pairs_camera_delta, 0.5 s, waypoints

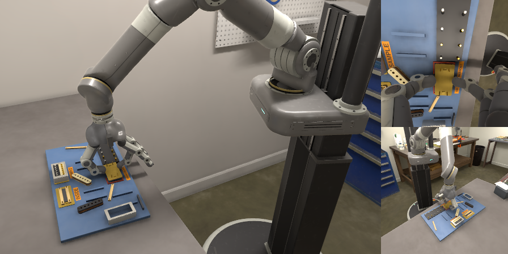R -243 131 1068, 3 87 49, 91 -23 35, 33, tips 0 -30 158, 30 115 164, 0 26 161, -30 113 165. Base. Camera 1566, 4 -86 -51

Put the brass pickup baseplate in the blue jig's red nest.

position x=-2 y=+5 z=+2 rotation rx=-0.5 ry=-1.0 rz=+2.3 grip=-15 thumb thumb_x=+0 thumb_y=+7 thumb_z=-3 index index_x=+0 index_y=+0 index_z=+0 middle middle_x=+0 middle_y=-12 middle_z=-5 ring ring_x=+0 ring_y=+0 ring_z=+0 | base forward=+0 left=+0 turn_left=+0.0
